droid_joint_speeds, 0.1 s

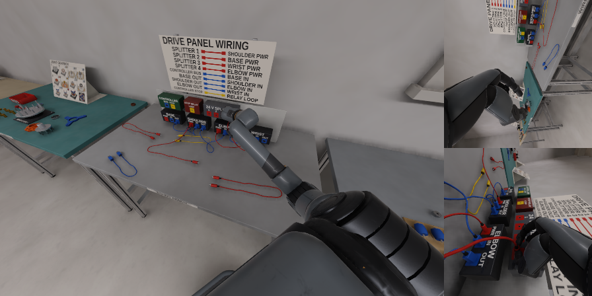R joints 15 34 -2 96 12 -44 -26, 689 -433 151, 52 -54 -66, 83 51 24, 1, tips 16 34 108, 25 57 109, 6 45 63, -14 43 56. L joints -67 89 52 135 28 -20 13, 515 393 286, 66 41 -64, -64 74 -19, 15, tips 17 -24 123, 25 -69 125, 6 -44 75, -13 -40 66. Torso joints 689. Base. Head -31 44. Camera 118 -39 598, 62 -37 -69, -51 -86 0

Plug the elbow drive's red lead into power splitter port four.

[-0.06, -0.03, 0.00, 0.14, -0.08, -0.07, 0.05, 1.00, -0.021, -0.116, 0.066, 0.010, 0.104, 0.071, 0.000, 0.000, 0.000, 0.000, 0.000, 0.000, -0.03, -0.05, 0.02, 0.01, 0.02, 0.04, -0.04, 0.84, 0.000, 0.000, 0.000, 0.000, 0.000, 0.000, 0.000, 0.000, 0.000, 0.000, 0.000, 0.000, 0.000, 0.000, 0.000, 0.00, 0.00, 0.00]
